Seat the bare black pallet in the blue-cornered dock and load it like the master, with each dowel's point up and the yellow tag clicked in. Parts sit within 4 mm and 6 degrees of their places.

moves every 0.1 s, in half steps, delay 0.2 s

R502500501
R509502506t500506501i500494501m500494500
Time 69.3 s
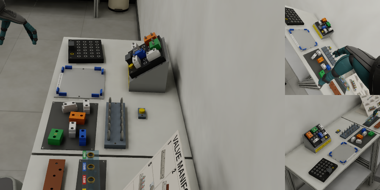C533 R414640530500600500595500531081t513490603i518589604m503590605e326609561

R517506511t500511501i500489501m500488500
R538514528t500511501i500488501m500488500
R561522546500502500500t500512500i500489500m500488500
R584530564501504498500t500506500i500498500m500496500
R600536579t500513500i500493500m500496500
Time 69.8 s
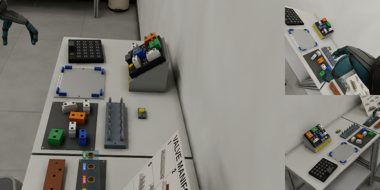C533 R416641531500600500595500531068t513499605i518579606m503580605e327608561

R607540588501504496500t500502500i500498500m500498500
R609544593t500503500i500497500m500495500
R608546597500504496500t500505500i500497500m500497500
R607546599t501522497i500487499m500493499
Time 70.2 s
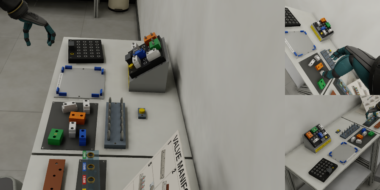C533 R430646542500600500596500529050t513510605i518571606m503574605e333607560

R603546604500504496500t500499500i500499500m500498500
R597548608501504496500t500494500i500502500
R590550614502504494500
R582552617502504494500i500502500m500501500
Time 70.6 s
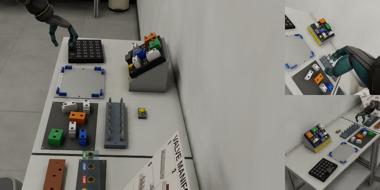C533 R446653558501600500596499527032t513521604i518564605m503568605e344605560

R571552623
R561554628502504494500
R546554633
R531554637502504494500
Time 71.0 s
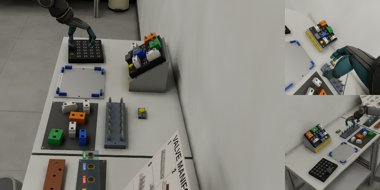C533 R459661576503600500597497525047t513510605i518569606m503569605e356606561

R515554640501504496500
R502554641501504496500
R487554639501504496500
R475552639501504496500
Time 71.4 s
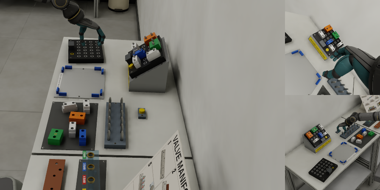C533 R465670597505600501597495523047t513509605i518569606m503569605e365608565

R460550637501504496500
R451548633501504496500
R443548630501504496500
R436546627501504496500
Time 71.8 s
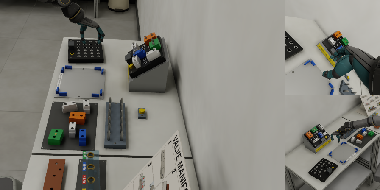C533 R462678619506600501598494520047t513509605i518569606m503569605e369610573

R432546626501504496500
R428544622501504496500
R426544621
R423542618501504498500
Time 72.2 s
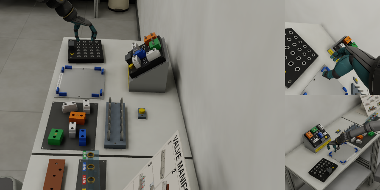C533 R452686639508600501598492518047t513509605i518569606m503569605e369612582

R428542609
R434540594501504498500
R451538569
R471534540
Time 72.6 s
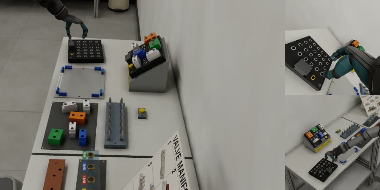C533 R440693658509600501598491516047t513509605i518569606m503569605e368617592

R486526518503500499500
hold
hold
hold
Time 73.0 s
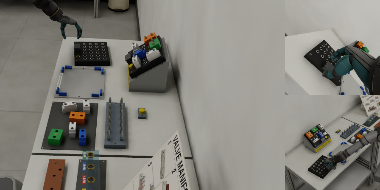C533 R434699667510599501598490515047t513509605i518569606m503569605e368621599

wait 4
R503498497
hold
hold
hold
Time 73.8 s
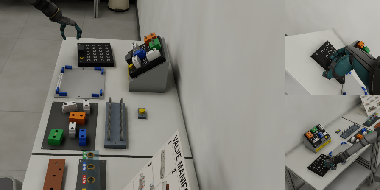C533 R434699667510599502598490515047t513509605i518569606m503569605e367621599

R503498497
R509500493
R519504486
R535510473
R550518462
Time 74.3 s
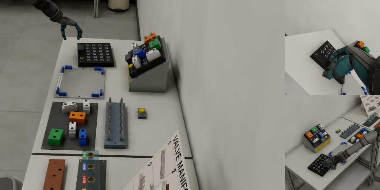C533 R435699667510599502598490515047t513509605i518569606m503569605e368621599

R558522457
R558528458
R542534470500498500500
R525540482
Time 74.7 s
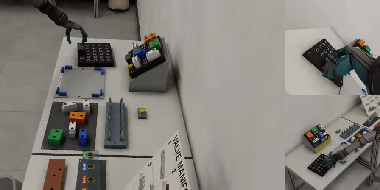C533 R442702662510599502598490515047t513509605i518569606m503569605e370621598

R511542489
R504536495500500500500
R501524498
hold
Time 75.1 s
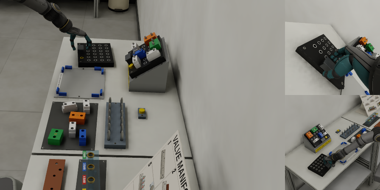C533 R446708659510599502598490516047t513509605i518569606m503569605e373624599

hold
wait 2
Rt500506500i500495500m500495500
hold
Ri500495500m500495500
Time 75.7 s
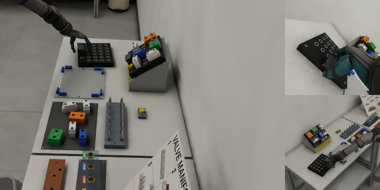C533 R446711659510599502598490516047t513509605i518569606m503569605e373625600

Rt500504500i500494500m500495500
Rt500504500i500494500m500495500
Rt500504500i500494500m500495500
Rt500504500i500494500m500495500
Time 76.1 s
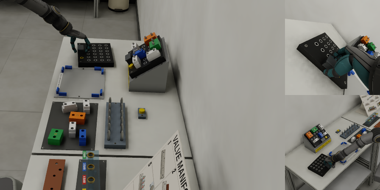C533 R446711659510599502598490516036t513515605i518563606m504563605e373625600

Rt500504500i500494500m500495500
Rt500505500i500494500m500495500
Rt500505500i500494500m500495500
Rt500500499i500498500m500495500
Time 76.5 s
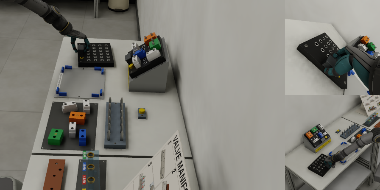C533 R446711659510599502598490516025t513519605i518556606m504557605e373625600

Rt500506498i500495498m500499499
R501500498t501515496i499489496m500496498
Rt502524493i499484494m500494497
R501496498t502525492i499483494m500493497
R501492498t502525491i499482493m500492497
R503482499
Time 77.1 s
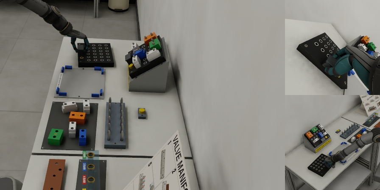C533 R446711659510599502598490516019t513522604i517553606m503554605e373625600

R501470498
R501454496
R501440496
R499430497
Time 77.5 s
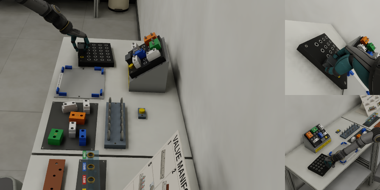C533 R446709659510599501598490516019t512523604i516553606m503554605e373624600

R498418499
R500422496
R499428493
R499440482
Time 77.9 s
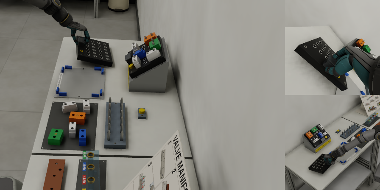C533 R446699659509600501598491516020t512522604i516554606m503555606e372621596

R496452466500502496500
R494460446500504496500
R492470428t504524492m501490495
R488478411501506496500
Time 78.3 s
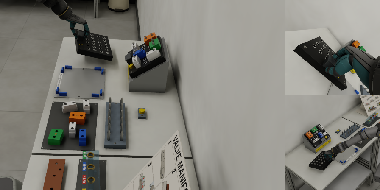C533 R446691656509600501598491515020t511522604i516554606m503555606e371618592

R487486398501506496500
R486488391501506496500
R487492387501506496500
R485492386500506496500
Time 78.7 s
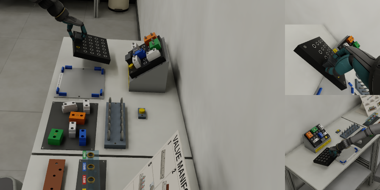C533 R444689642509600501599491513020t511522604i516554606m504555606e366612584

R486492384499508497500
R485492386
R486492391501506498500
R487494398501506496500
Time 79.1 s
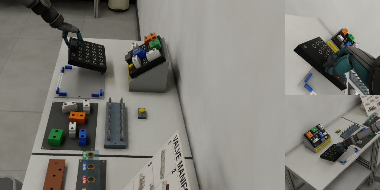C533 R442689624509600501599491509020t511522604i516554606m504555606e360608575

R489494409500506496500
R492496423
R493496437499504497500
R495498453t505524492i501481493
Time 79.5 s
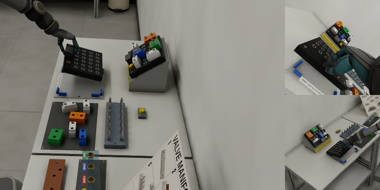C533 R440689609509600501599491506020t512522604i516554606m504555606e355606566

R497498469
R499498482
R499496491500500496500
R500494496500500494500
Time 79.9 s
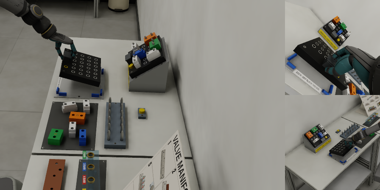C533 R440690602509600500599491505020t513522604i518554606m504555606e352605563

hold
hold
hold
hold
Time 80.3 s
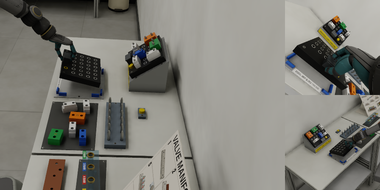C533 R439691601510600500599490505020t513522604i519554606m504555606e352605562

R501494498
R501498498501502496500
R503508497501504496500
R505518498501506496500
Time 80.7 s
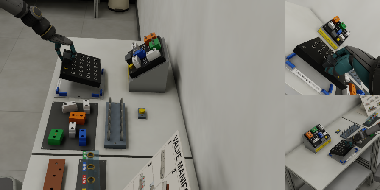C533 R439691601510600500599490505020t513522604i519554606m504555606e352605562

R505526498500506496500m500489494
R505530498500506496500
R503528499
R499526497
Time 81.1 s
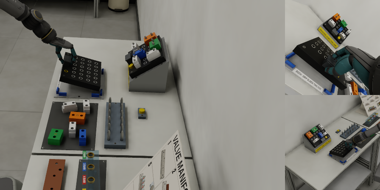C533 R440695601510599500599490502020t513522604i519554606m504555606e354605564

R494526498
R490526498
R490526498
R490528498
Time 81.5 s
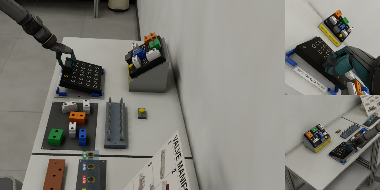C533 R440701601511599500599489501020t513522604i519553606m504554606e357606567

R492526499
R494526500
R496522499t505526491i498484494m500492496
R499518497
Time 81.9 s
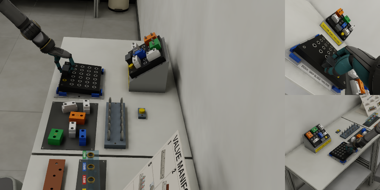C533 R438706601512599500599488501019t513521605i519552605m504553604e359607569

R499512497499502502500
hold
hold
hold
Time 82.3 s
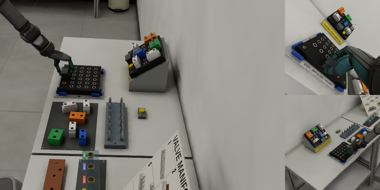C533 R438709601512599500599488501019t513520605i517551605m503552604e361607571

hold
R501502498501500503500t504521494i500489496m500495498
Rt501507499i500496499m500498500
Rt500499500i500501500m500501500
Rt500499500
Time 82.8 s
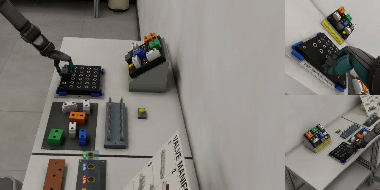C533 R438709601512599500599488500019t513520605i517551605m503552604e361607571

Rt500499500i500502500m500502500
Rt500498500i500502500m500503500
Rt500496499i500507500m500506500
Rt500494499i500511500m500510501
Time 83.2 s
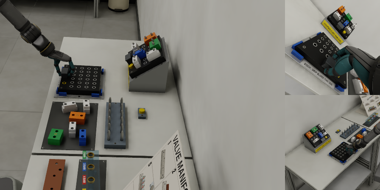C533 R438709601511599500599489500024t512517605i517553605m503554604e361607571

Rt500496500m500508501
Rt500499500
hold
Rm500501500
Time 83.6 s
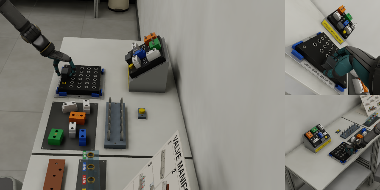C533 R438709601511599500599489500039t512512605i517563605m503563605e361607571

R501498498
R501496498
R501494498
R500486500
R500474500
R500450500
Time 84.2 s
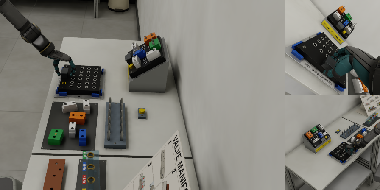C533 R438709601511599500599489500039t512513605i517564605m503565605e361607571

R503428499
R503410499
R503404499
R500416500
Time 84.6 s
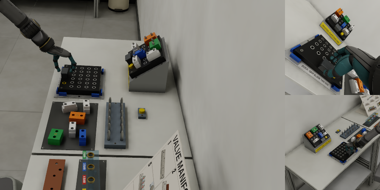C533 R438702601511599500599489500039t512513605i517564605m503565605e357606567

R500436500
R500466500
R500490500
hold
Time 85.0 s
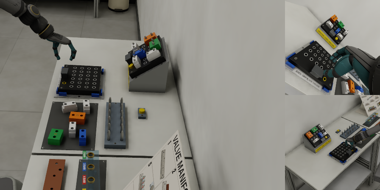C533 R438689601511599500599489500039t512513605i517564605m503565605e350605561

hold
hold
hold
hold
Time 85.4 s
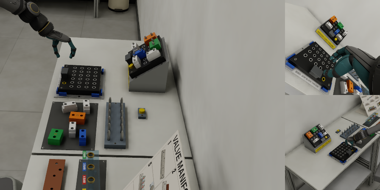C533 R438688601511599500599489500039t512513605i517564605m503565605e349605560

hold
B501499495
B505496482
B510491464
R505502498 B514487448
B515485439
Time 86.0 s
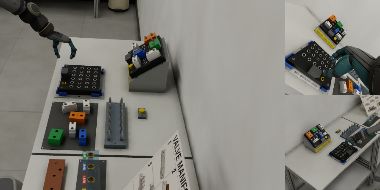C533 R439688598511599500599489498039t512513605i517564605m503565605e350605560

B516485438
B514487444
B511490457
B506495476
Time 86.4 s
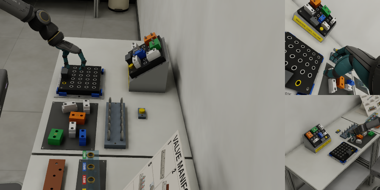C533 R452688577510599498598489482039t512513605i517564605m503565605e358605553

hold
hold
hold
hold
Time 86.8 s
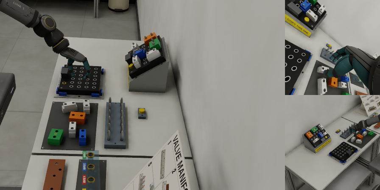C533 R457688565510599497596490474039t512513605i517564605m503565605e362605550

R503500499t500501500i500499500
R512502498t500503500i500498500m500499500
R527506498t501510498i500493499m500497499
R555512496501502503500t500502500i500498500m500499500
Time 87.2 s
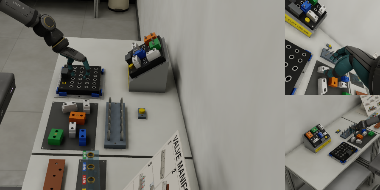C533 R457688565510599497596489474038t512514605i517564605m503565605e362605550

R581520496t501510499i500493499m500496500
R609526492502502505500t500498501i500502501m500499501
R626530488502502505500i500502500
R635532481502502505500
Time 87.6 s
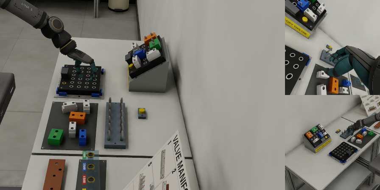C533 R466690565509600498596491474027t513521604i517558605m503562605e368606553

R637534475502502505500
R637534469502502505500
R635534464502502505500t500499500
R634534457502504505500
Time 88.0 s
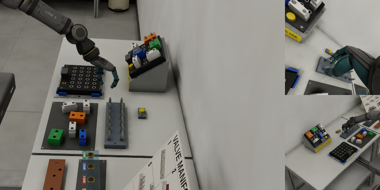C533 R486695563505600498596495472031t513518605i517562605m503562606e387611559

R628534454502504505500
R615536456503502503500
R594536460503502503500
R563534471
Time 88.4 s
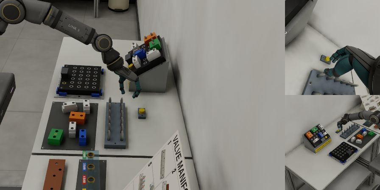C533 R507700557501600499596499471032t513517605i517562605m503562606e405624557

R535528484
R516518493
hold
hold
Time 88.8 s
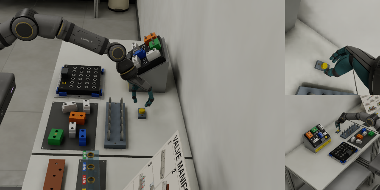C533 R517706553499600500595501470032t513517605i517562605m503562606e416636553

R501500498
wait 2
R503512499
R505526498
R505538498
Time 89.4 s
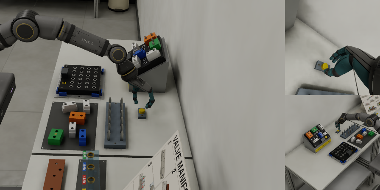C533 R517707553500600500595500470032t513517605i517562605m503562606e416637553

R503540497
R501530498
hold
hold
